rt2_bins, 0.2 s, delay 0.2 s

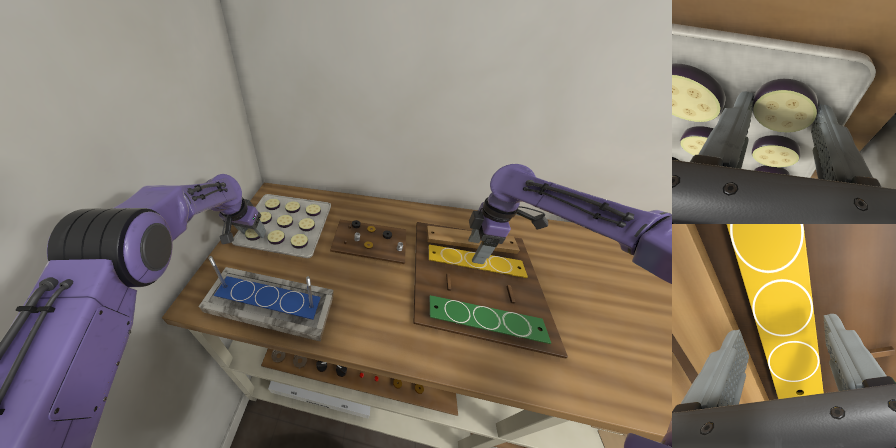R 574 -409 927, 0 0 -100, -95 30 0, 66. L 723 226 881, 33 -11 -94, 31 95 0, 52. Base. Head -3 43. Camera 133 -5 1447, 73 -4 -68, -5 -100 0

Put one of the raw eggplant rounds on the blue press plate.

0 128 128 128 128 128 128 75 128 128 134 128 128 128 136 128 128 128 128 128
